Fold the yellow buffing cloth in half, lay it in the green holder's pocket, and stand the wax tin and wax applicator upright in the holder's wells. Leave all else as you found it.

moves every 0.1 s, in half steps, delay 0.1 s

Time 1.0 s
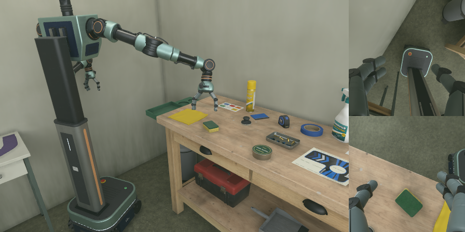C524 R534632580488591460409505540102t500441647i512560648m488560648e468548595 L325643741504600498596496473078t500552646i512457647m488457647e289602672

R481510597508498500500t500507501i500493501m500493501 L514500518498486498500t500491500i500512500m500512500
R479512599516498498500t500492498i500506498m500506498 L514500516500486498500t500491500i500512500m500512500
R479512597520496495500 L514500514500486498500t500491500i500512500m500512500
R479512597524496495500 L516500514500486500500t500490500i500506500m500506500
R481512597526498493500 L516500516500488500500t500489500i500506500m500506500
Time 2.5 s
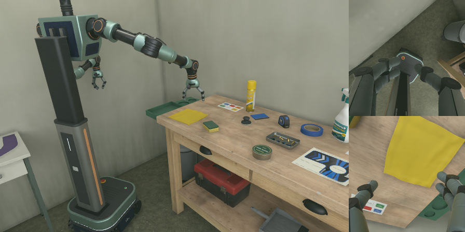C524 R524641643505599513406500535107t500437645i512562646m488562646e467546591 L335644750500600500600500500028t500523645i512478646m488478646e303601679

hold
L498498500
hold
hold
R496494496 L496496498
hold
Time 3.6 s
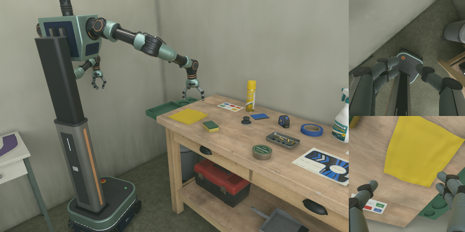C524 R524641643505599513406501535107t500437645i512562646m488562646e468545590 L336644750500600500600500500029t500524645i512478646m488478646e305601679

R500500496 B501479484
B501471479
B501464473
R504502494502500502500 B502459469
L500498496 B501453464
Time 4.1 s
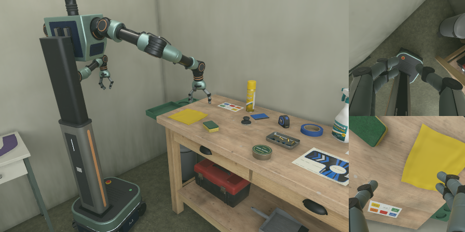C524 R538641622506599512409500542107t500437645i512562646m488562646e479545571 L359644744500600500600500492029t500524645i512478646m488478646e324601674

B501449461
B501444457
B501439453
B501436451
B501433448
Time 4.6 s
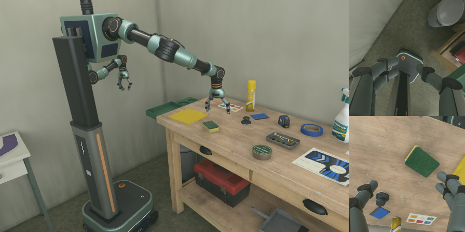C524 R560641576508599511418500557107t500437645i512562646m488562646e494545534 L403644725500600500597500475029t500524645i512478646m488478646e359601662

B501432447
B500431447
B500431448
B501431447
B501433448
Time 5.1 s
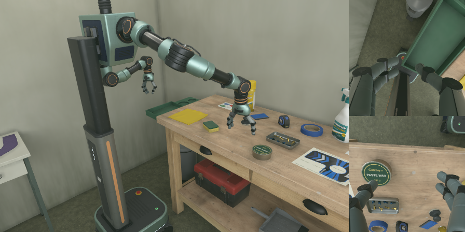C524 R578641513510599510431499572107t500437645i512562646m488562646e504544487 L454644692500600500590500456029t500524645i512478646m488478646e397601639

B501434449
B501438452
B501440454
B501444457
B501450462
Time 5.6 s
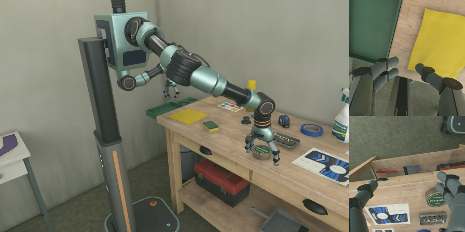C524 R582641455511599508445499584107t500437645i512562646m488562646e504544443 L494644653500600500580500440030t500524645i512478646m488478646e427601613

B501454464
B501460469
B501466474
B501474480
B501481485
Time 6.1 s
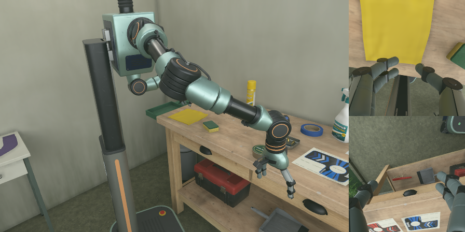C524 R578641417512599507456499590107t500437645i512562646m488562646e501544417 L515644624500600500573500431030t500524645i512478646m488478646e443601594

B501488491
hold
hold
hold
hold
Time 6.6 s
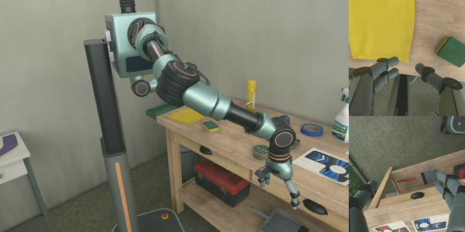C524 R577641411512599506458500591107t500437645i512562646m488562646e500544413 L518644619500600500571500430030t500524645i512478646m488478646e445601591

hold
hold
hold
hold
hold
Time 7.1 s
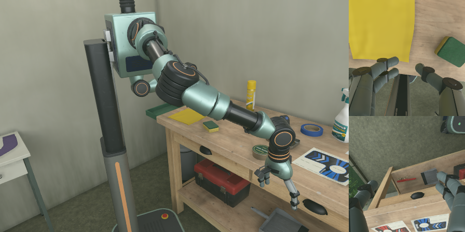C524 R577641410512599506458499591107t500437645i512562646m488562646e500545413 L518644619500600500571500430030t500524645i512478646m488478646e445601591

L502504512
L511510520
L521518533
L527530545500502500500
L529546549
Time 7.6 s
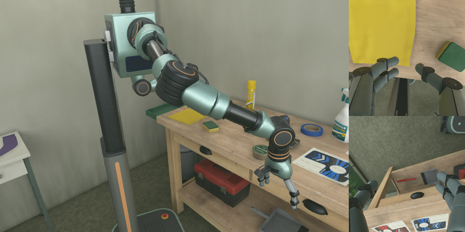C524 R577641410512599506458500591107t500437645i512562646m488562646e500545413 L521646623500600500571500430030t500524645i512478646m488478646e447601596

L527556543
L515552528
L504544514
L498528502500502498500
L498512500
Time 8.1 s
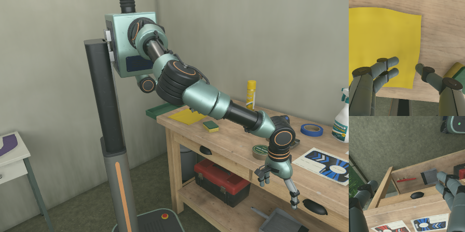C524 R577641411512599506458500591107t500437645i512562646m488562646e500545413 L527661632500600500570500429030t500524645i512478646m488478646e452600605

hold
hold
hold
hold
L498512498
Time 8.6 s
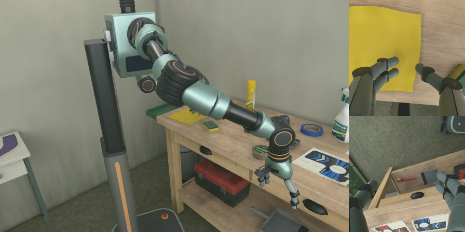C524 R577641410512599506458500591107t500437645i512562646m488562646e500545413 L527662632500600500570500428030t500524645i512478646m488478646e452600605

L498524494
L498530494
L498532498
L498526500
L498518500
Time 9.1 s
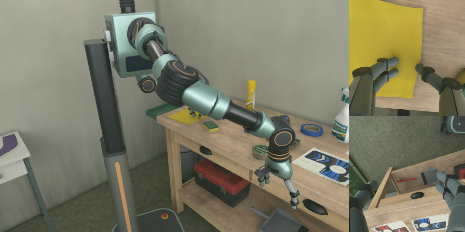C524 R577641410512599506458500591107t500437645i512562646m488562646e500545413 L527669631500600500570500428030t500524645i512478646m488478646e453599605

L498508500
hold
Lt500492500i500507500m500507500
Lt500489500i500511500m500511500
Lt500489500m500511500
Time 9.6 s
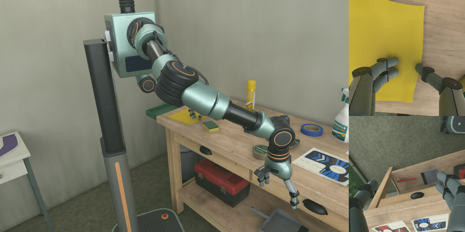C524 R577641410512599506458500591107t500437645i512562646m488562646e500545413 L527670631500600500570500428024t500521645i512480646m488480646e453599605

Lt500492497i500506498m500506498
Lt500484492i500512495m500512495
Lt500479489i500517493m500516493
Li500514495
Lt500485493
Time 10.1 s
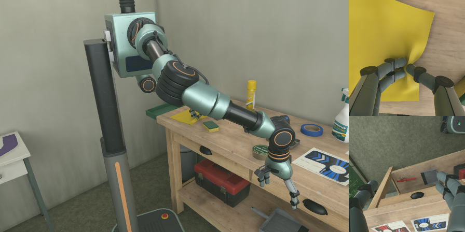C524 R577641410512599506458500591107t500437645i512562646m488562646e500545413 L527671631500600500570500428000t500506642i512492644m488492644e453599605

Lt500486493m500511496
Lt500487494i500510496m500510496
Lt500489495m500510497
L496494504498500498500t500491496i500508497m500508497
L492484508492500494500t500492497i500507498m500507498
L484472514486500486500t500493497i500506498m500506498
L477462523479500479500t500494497i500505498m500505498
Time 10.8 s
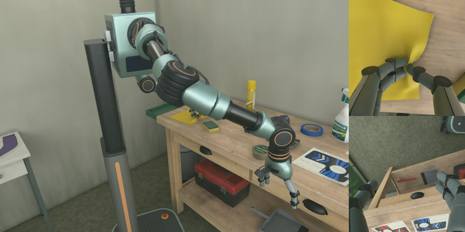C524 R577641410512599506458500591107t500437645i512562646m488562646e500545413 L527669632502600497570497428000t500507643i512492645m488492645e452600606

L475462525475500477500t500496498i500504499m500504499
L475470527473500475500t500497499i500503499m500503499
L475478527473500473500t500498500i500502500m500502500
L475486525473502475500t500499500i500501500m500501500
L473492525473502475500
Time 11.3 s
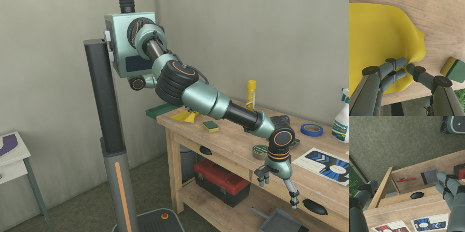C524 R577641411512599506458500591107t500437645i512562646m488562646e500545413 L521660638526593474565463433000t500508644i512492645m488492645e431597626

L471498527473500475500t500499500i500501500m500500501
L469502531473500475500t500501500i500500501
L465506533473500475500m500499500
L463510535473498475500
L461512541473498473500t500500501
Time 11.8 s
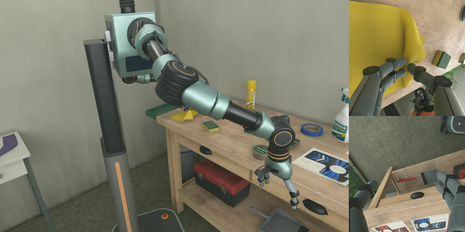C524 R577641410512599506458500591107t500437645i512562646m488562646e500545413 L513661646545575452552434446001t500509644i512491646m488491646e420589639

L459514543475500475500
L457514543477500479500i500499500m500500501
L463512535484500482500
L475506523490500488500
L488502510i500501500
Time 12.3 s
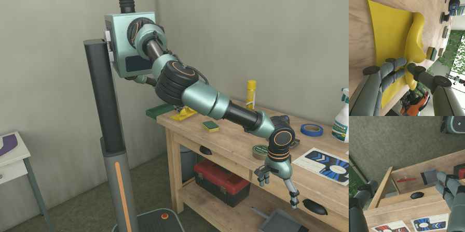C524 R577641411512599506458500591107t500437645i512562646m488562646e500545414 L503664656559554440538416461002t500509645i512491646m488491647e425587643

Li500501500
L496498500500500500500
Lm500501500
L498500500
hold
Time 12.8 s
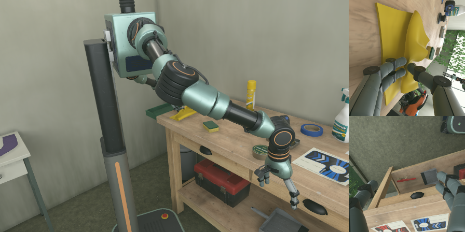C524 R577641410512599506458500591107t500437645i512562646m488562646e500545413 L503664657559553439537415462001t500509645i512491647m488491647e425587644

hold
hold
hold
hold
hold
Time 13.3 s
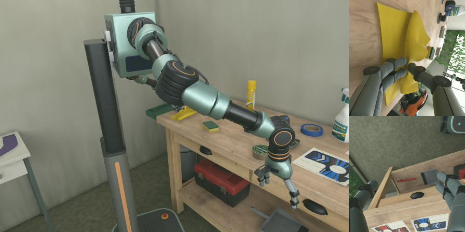C524 R577641411512599506458500591107t500437645i512562646m488562646e500545414 L503664657559553439537415462001t500509645i512491647m488491647e426587644

hold
hold
hold
hold
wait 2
L494498504t500501500i500499500m500499500
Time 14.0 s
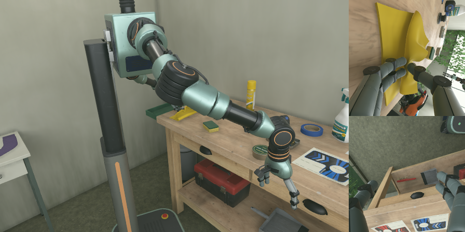C524 R577641411512599506458500591107t500437645i512562646m488562646e500545414 L503664657559553439537415462001t500509645i512491647m488491647e426587644

L488492510506500506500t500509500i500492500m500492500
L484486514514500514500t500519500i500482500m500481500
L488480510521500519500t500518500i500483500
L494476502525500525500
L500474496527500525500i500494500
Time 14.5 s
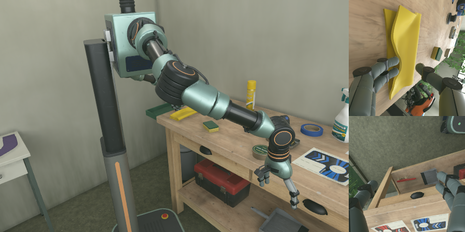C524 R577641411512599506458500591107t500437645i512562646m488562646e500545413 L500661659552566446546425452034t500526646i512476647m488475647e418584646

L506474492527502525500t500502500i500497500m500497500
L508478492527506523500t500510500i500489500m500490500
L508480492527512521500t500518500i500482500m500482500
R498498500 L506486494524520513500t500524500i500476500m500476500
L504494496520528507500
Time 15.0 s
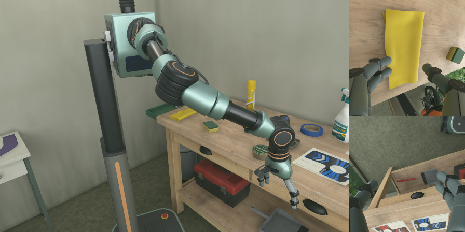C524 R577641410512599506458500591107t500437645i512562646m488562646e500545414 L502656658531588465554453430071t500545646i512457647m488457647e414583646

L502498496516534504500
L504498496512536502500
L504500496512536500500
L504500494512536500500
L502500494514536500500
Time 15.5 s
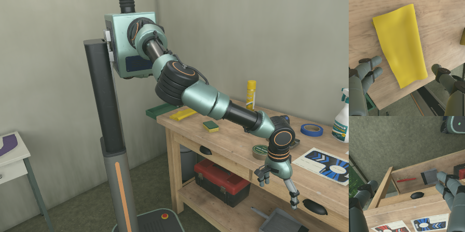C524 R577641411512599506458500591107t500437645i512562646m488562646e500545414 L503656657519593469528465411091t500555646i512447647m488447647e421587643

L502500496514536500500
L502500496512534502500
L504500496512536502500
L502500496514536500500
L502500496514534500500
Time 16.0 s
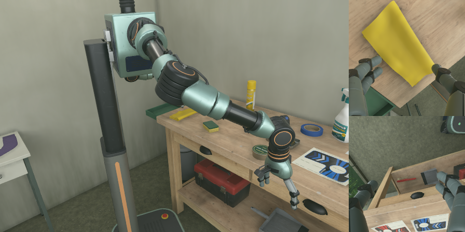C524 R577641410512599506458500591107t500437645i512562646m488562646e500545414 L504656655509597477496477403091t500555646i512447647m488447647e426590639

L502500494512536500500
L504500494512536500500
L502500496514534500500
L502500496514534502500
L502502494512536502500
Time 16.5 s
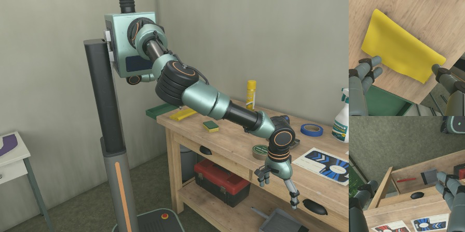C524 R577641410512599506458500591107t500437645i512562646m488562646e500545414 L505657654503599487463489408091t500555646i512447647m488447647e430594633

L504500496512536500500
L502500496514534500500
L500500496514532500500
L500500496510526500500
L500500498506518500500
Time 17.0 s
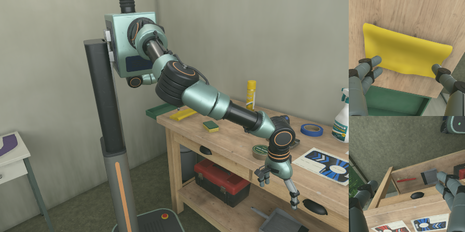C524 R577641410512599506458500591107t500437645i512562646m488562646e500545414 L506657653500600499436499423091t500555646i512447647m488447647e431596627

L498500500502510500500
hold
L498500500500500500500
hold
hold
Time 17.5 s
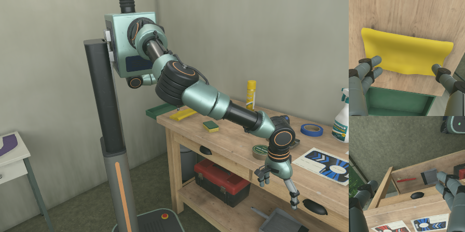C524 R577641410512599506458500591107t500437645i512562646m488562646e500545414 L506657653500600500433500426091t500555646i512447647m488447647e431597626

L496512502
L496528504
L496540504
L496546506
L494542508
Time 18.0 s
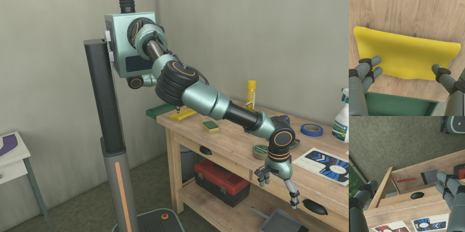C524 R577641410512599506458500591107t500437645i512562646m488562646e500545414 L506666653500600500433500426091t500555646i512447647m488447647e433597624

L488530512
L473516527500502500500
L453506543
L443504554500502500500m500499500
L442504558500504500500
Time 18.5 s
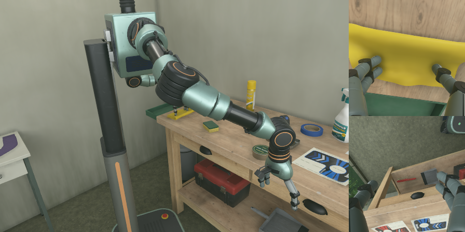C524 R577641410512599506458499591107t500437645i512562646m488562646e500545413 L499669661500600500432500427092t500555646i512446647m488446647e427595631

L444504558
L446504556
L449504551
L455504547
L463506537
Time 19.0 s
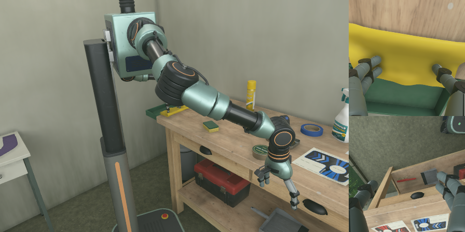C524 R577641410512599506458500591107t500437645i512562646m488562646e500545414 L487670674501600500431501428092t500555646i512446647m488446647e419589640

L471508529
L475510525
L477512523i500499500
L482520516
L488526510500502500500
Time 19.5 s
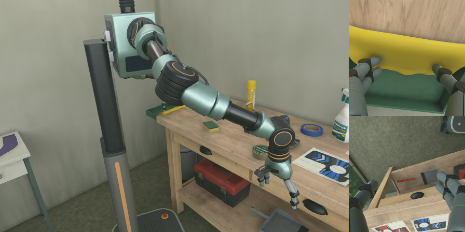C524 R577641410512599506458500591107t500437645i512562646m488562646e500545414 L481672682500600500431500428093t500555646i512446646m488445647e417585644

L494528504m500501500
L498524502
L492518508
L482514516
L471508531
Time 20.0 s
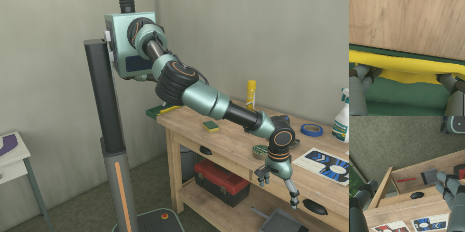C524 R577641410512599506458500591107t500437645i512562646m488562646e500545414 L479678684501600500430500428092t500555646i512446646m488446647e419586643

L459506541i500500501
L455506547t500500499
L459506545i500501500
L467506535
L477506521
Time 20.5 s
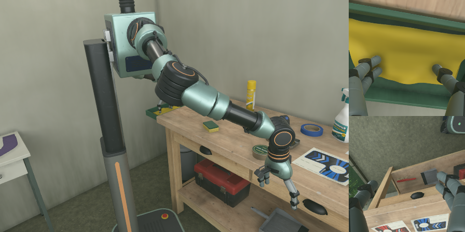C524 R577641410512599506458500591107t500437645i512562646m488562646e500545414 L471678694501600500430501428092t500555645i512446647m488446647e418582648

L484506510t500500501
L490506504
hold
hold
L492490502
L492472502
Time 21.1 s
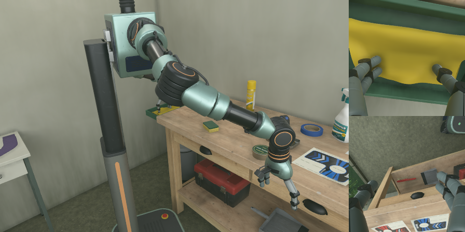C524 R577641410512599506458500591107t500437645i512562646m488562646e500545414 L470678696501600500430501428092t500555645i512446646m488446647e417581649

L496444502
L500422500
L508414490
L521418477
L545436459
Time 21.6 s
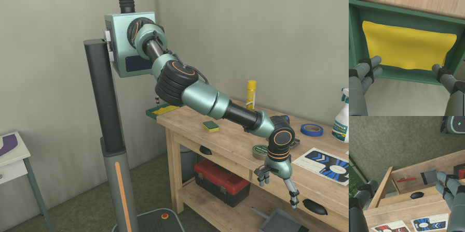C524 R577641411512599506458500591107t500437645i512562646m488562646e500545414 L470660695500600501430501428092t500555646i512446646m488446647e408569657

L566456440
L578472432
L582478430
L582482428
L580482428
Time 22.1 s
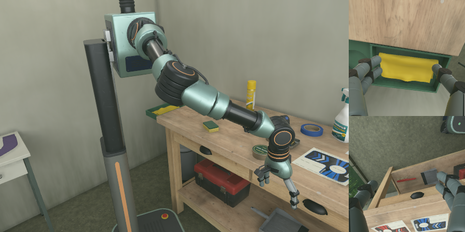C524 R577641411512599506458500591107t500437645i512562646m488562646e500545414 L490650678500600500431500428092t500555646i512446646m488446647e418582648

L580482430
L582482430
L582484428
L578484430
L572484436
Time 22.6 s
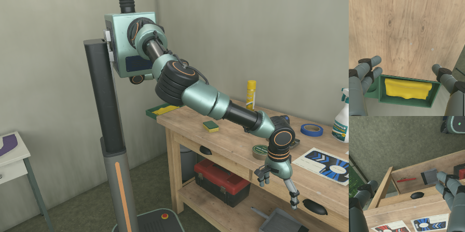C524 R577641410512599506458500591107t500437645i512562646m488562646e500545413 L513646658500600500430500428092t500555646i512446646m488446647e441595629

L559486448
L537490465
L519494481
L506498494
hold
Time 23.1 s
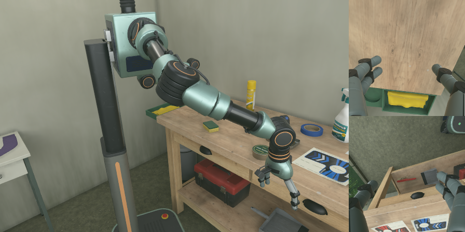C524 R577641410512599506458500591107t500437645i512562646m488562646e500545413 L525643647500600500430500428092t500555646i512446646m488446647e451597620

hold
L498498502
B500500501
B499503508
B497508521
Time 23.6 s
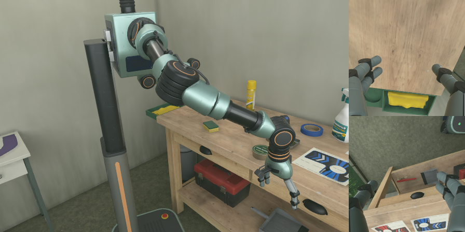C524 R578641412512599506457499590107t500437645i512562646m488562646e501545414 L524643648500600500431500428092t500555646i512446646m488446647e450597620

B495514535
B494519547
B492524559
B490526565
B490527570
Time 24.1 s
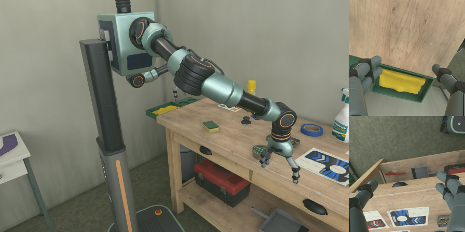C524 R591641450511599508441500580107t500437645i512562646m488562646e515544437 L494643671500600500446500416092t500555646i512446646m488446647e426597630

B490527572
B490527570
B490525565
B492522557
B494517544
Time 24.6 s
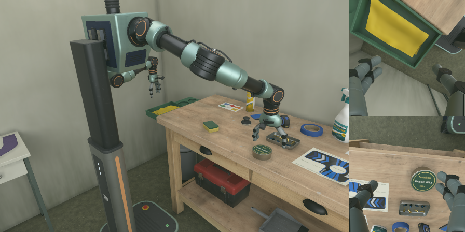C524 R598641501509599511422500563107t500437645i512562646m488562646e527545470 L448643691500600500469500405092t500555646i512446646m488446647e393597634

B496512531
B498506516
hold
hold
hold
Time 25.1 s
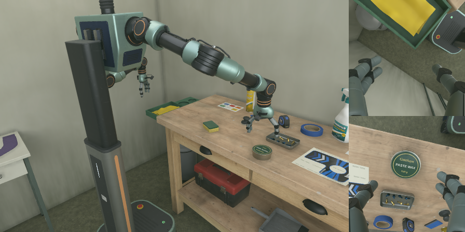C524 R598641513508599511419500558107t500437645i512562646m488562646e529545478 L436643694500600500475500403092t500555646i512446646m488446647e385597634

hold
hold
hold
hold
hold
